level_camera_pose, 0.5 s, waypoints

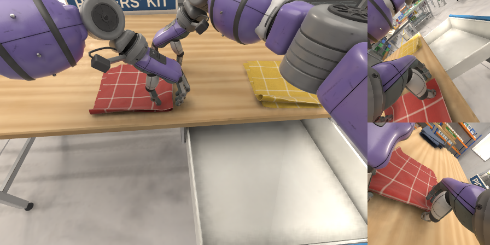R -49 325 484, 1 100 5, -99 1 15, 39, tips 15 20 125, 21 74 126, 4 74 126, -13 75 121. L -41 325 327, 0 100 0, -100 0 -7, 36, tips 15 -21 124, 21 -72 126, 4 -72 125, -13 -73 122. Base. Head -5 52. Camera 1151, 0 79 62, 100 0 0
R488581371501600505401501515039t500500500i500500500m500500500r500500500 L490581332500600500400500493036t500500500i500500500m500500500r500500500 B500500500 E500500

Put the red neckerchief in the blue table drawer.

R488584371501600505401501515039 L490583332500600500400500493036t500500501m500501500 E499500
